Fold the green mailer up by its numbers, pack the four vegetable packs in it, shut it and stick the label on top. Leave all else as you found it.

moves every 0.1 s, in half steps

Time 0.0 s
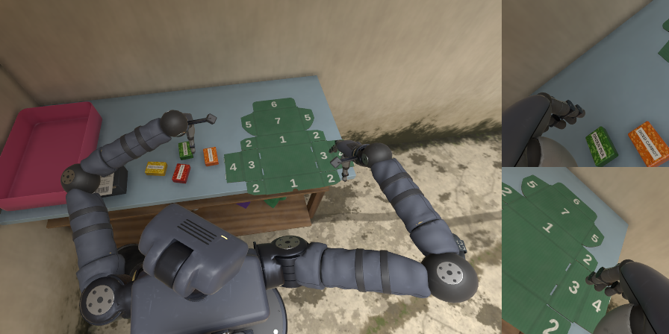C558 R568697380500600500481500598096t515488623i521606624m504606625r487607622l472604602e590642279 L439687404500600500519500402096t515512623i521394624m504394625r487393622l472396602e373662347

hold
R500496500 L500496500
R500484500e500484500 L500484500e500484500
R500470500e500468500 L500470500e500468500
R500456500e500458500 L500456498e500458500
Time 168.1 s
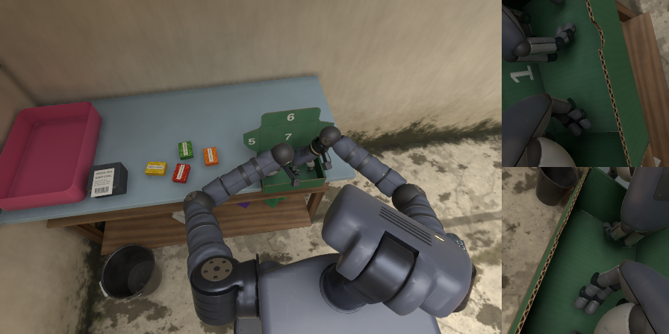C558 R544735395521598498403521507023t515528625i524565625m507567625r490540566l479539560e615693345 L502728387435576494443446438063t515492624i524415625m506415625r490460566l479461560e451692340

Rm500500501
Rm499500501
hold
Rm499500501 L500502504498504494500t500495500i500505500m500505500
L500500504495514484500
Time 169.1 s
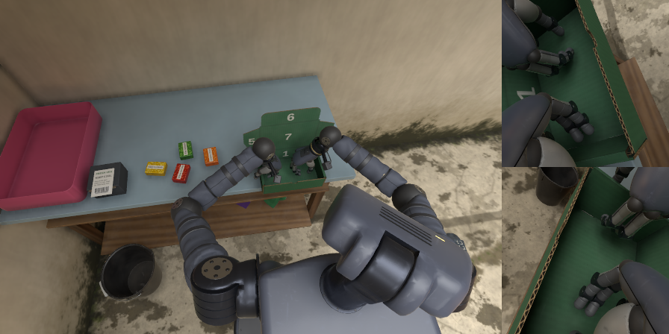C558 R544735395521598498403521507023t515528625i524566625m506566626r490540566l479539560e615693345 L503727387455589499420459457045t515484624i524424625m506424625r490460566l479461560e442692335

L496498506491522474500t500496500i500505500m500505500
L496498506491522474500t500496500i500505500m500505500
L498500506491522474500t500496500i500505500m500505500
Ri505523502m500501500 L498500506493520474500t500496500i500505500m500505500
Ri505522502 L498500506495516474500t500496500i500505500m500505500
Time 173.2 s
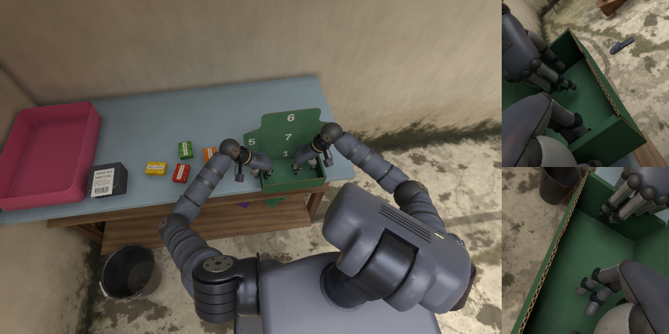C558 R546729395524597497403524506033t515528625i528586628m506566626r490540566l479539560e616689347 L502731388503600501401503487005t516468624i523448624m506448624r490456555l478458551e433698324

R510410502500498506500i497483499
R528450499501490520500i496482498
R546484498497484528500i497488498 L502500500498500500500
R554498499497482532500
R552502502498482534500 L502502500
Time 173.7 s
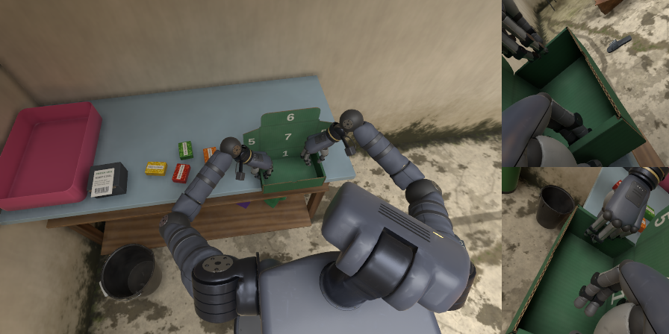C558 R553716395506600498400506497023t515528625i524567626m506566626r490540566l479539560e624687344 L502730388502600500401502486005t515468624i523448624m506448624r490456555l478458551e433698324

R550502500498482534500
R538502500499488526500
R520502499
R504502500500498502500
hold
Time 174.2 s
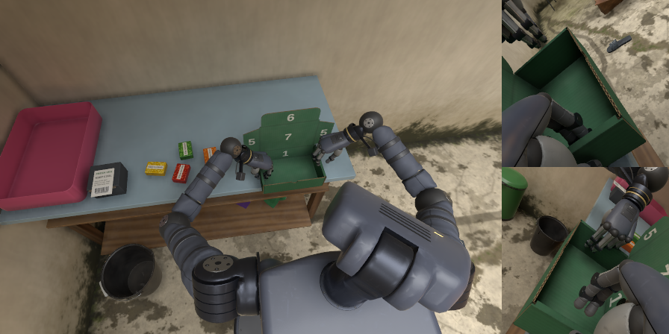C558 R560716395488599497402488488023t515528625i524566626m506566626r490540566l479539560e630690339 L502730388502600500401502486005t515468624i523448624m506448624r490456555l478458551e433698324

hold
Lt501486496i499506498
hold
R500500498 L502500496
R502500496
L500500496
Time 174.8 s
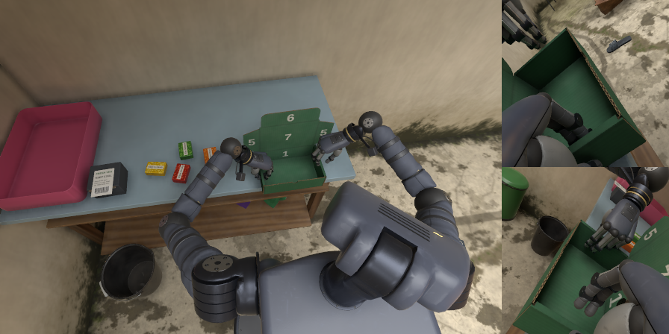C558 R560716395488599497402488487023t515528625i524566626m506566626r490540566l479539560e630690339 L503730387502600500401502486005t516468624i523448625m506448624r490456555l478458551e433698324

hold
hold
L500500500
R498512502500498500500
R498534504502496500500
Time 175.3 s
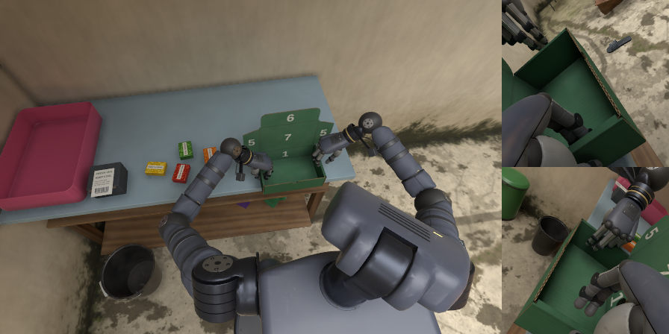C558 R560717395488599497402488486023t515528625i524566626m506566626r490540566l479539560e630690339 L502730387502600500401502486005t516468624i523448625m506448624r490456555l478458551e433698324

R498550504502496500500
R498554502
R500542500
R500520498
hold
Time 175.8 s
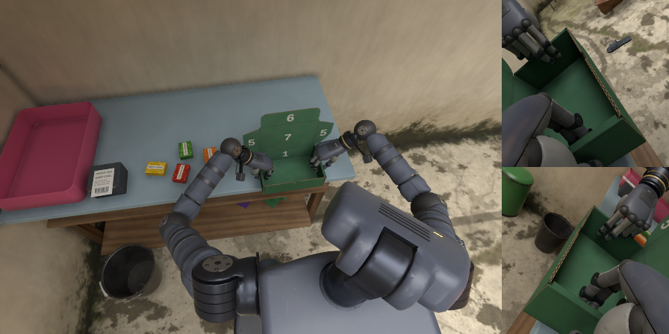C558 R560727395488599497402488485023t515528625i524566626m506566626r490540566l479539560e628693337 L502730387502600500401502486005t516468624i523448625m506448624r490456555l478458551e433698324

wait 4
R500498502
hold
hold
hold
R500502498t500506500i500494500m500494500
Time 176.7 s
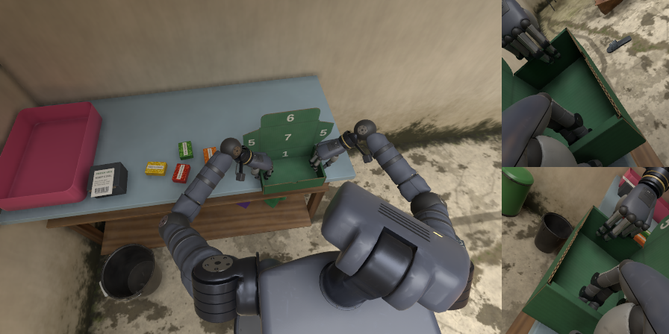C558 R560727395488599497402488485023t515528625i524566626m506566626r490540566l479539560e628693337 L502730387502600500401502486005t516468624i523448625m506448624r490456555l478458551e433698324

R500506498
R500508500t500506500i500494500m500494500
R500508500502500502500t500506500i500494500m500494500
Rt500506500i500494500m500494500
R498502502500500500500t500506499i500493499m500499499 L498500502
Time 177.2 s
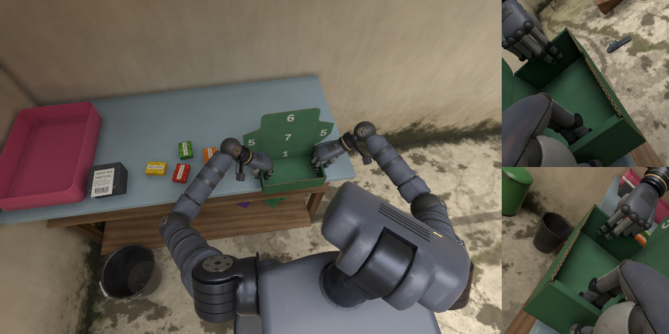C558 R560728395488599498402487485007t515536625i524558626m506558627r490540566l479539560e628694336 L502730387502600500401502486005t516468624i523448625m506448624r490456555l478458551e433698324

R491500516t501505498i499497498m500497498 L491498518500502500500
R481500531500502500500t501510496i499495498m500495497r500500498l500501498 L482498537
R478500539500504500500t502515494i498493497m499492497r500500497l501500497 L476498547500504500500
R476500539500504500500l501501497 L476500545500504500500
R478500537500504500500i498492497r500500497l501501497 L478498543500504500500
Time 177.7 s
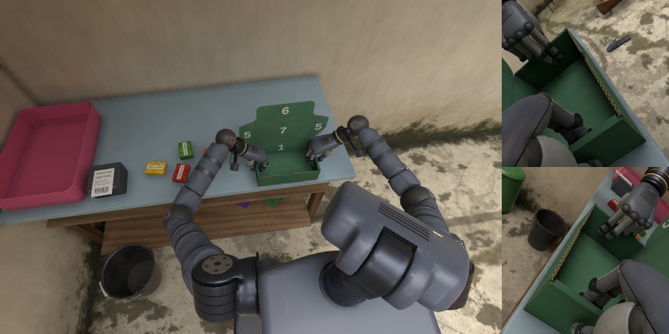C558 R555729403488599498402487487005t515537624i524557626m506557625r490540563l479539557e621692342 L498730396502600499401502489005t516468624i523448625m506448624r490456555l478458551e436695329

R480500533r500500497 L480498541
R487500521t502515495l500500498 L487498527
Rm500493497r500500497l500500498
R500500500
Rr500501497l500501498
